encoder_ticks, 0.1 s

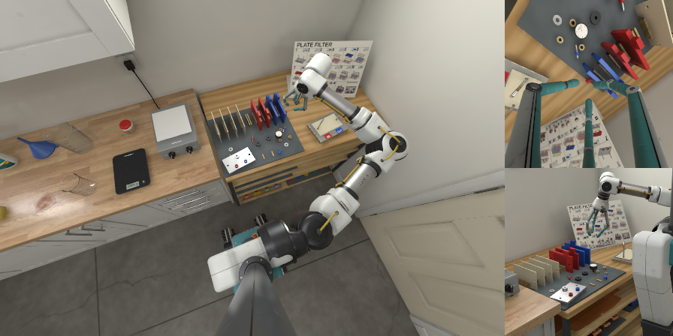R joints 103 73 -88 105 88 -86 20, 606 -453 183, 28 3 -96, 94 21 28, 37, tips 0 -29 199, 15 9 199, -25 14 199. Torso joints 334. Base. Camera 70 -33 973, 34 -13 -93, -36 -93 -1
3224,2874,1043,3241,3052,1068,2273,37,0,-29,199,15,9,199,-25,14,199,334,0,0,2048

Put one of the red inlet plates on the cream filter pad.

3217,2660,1032,3044,3090,976,2179,37,0,-29,200,15,8,199,-25,14,199,334,0,0,2048
